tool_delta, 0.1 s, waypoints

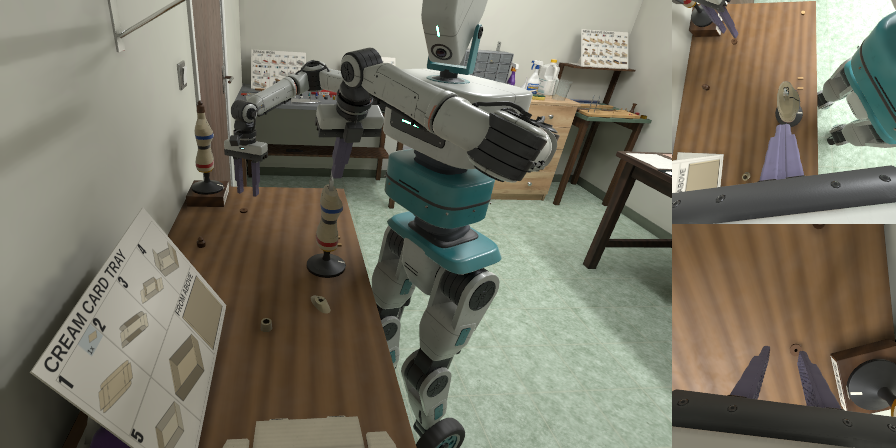R -252 578 1239, 1 100 0, -95 1 32, 45. L 26 348 879, -11 92 37, 97 1 26, 0. Base. Camera 667, 3 48 88, 100 -7 0

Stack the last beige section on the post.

R499503502 L496500505 B500500500
